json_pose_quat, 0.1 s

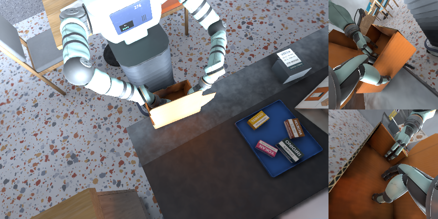R 463 -39 795, 8 -3 -100, 44 90 1, 50, tips 12 10 104, 17 73 105, 4 71 105. L 486 107 807, 17 -2 -98, 11 99 0, 23, tips 14 -31 105, 21 -67 109, 1 -66 110. Base. Camera 829 -126 1682, -39 7 -92, 45 88 -12
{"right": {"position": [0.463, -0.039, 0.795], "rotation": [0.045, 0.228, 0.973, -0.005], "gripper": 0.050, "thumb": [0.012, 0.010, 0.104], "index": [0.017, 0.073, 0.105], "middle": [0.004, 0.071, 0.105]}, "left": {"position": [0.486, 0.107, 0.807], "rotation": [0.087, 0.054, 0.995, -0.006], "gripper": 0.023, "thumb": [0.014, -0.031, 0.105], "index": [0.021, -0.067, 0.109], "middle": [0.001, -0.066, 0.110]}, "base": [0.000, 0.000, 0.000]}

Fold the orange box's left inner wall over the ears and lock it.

{"right": {"position": [0.463, -0.041, 0.783], "rotation": [0.043, 0.228, 0.973, -0.009], "gripper": 0.051, "thumb": [0.012, 0.008, 0.105], "index": [0.018, 0.072, 0.106], "middle": [0.004, 0.072, 0.105]}, "left": {"position": [0.488, 0.110, 0.807], "rotation": [0.085, 0.054, 0.995, -0.003], "gripper": 0.008, "thumb": [0.013, -0.044, 0.100], "index": [0.020, -0.057, 0.108], "middle": [0.001, -0.059, 0.109]}}
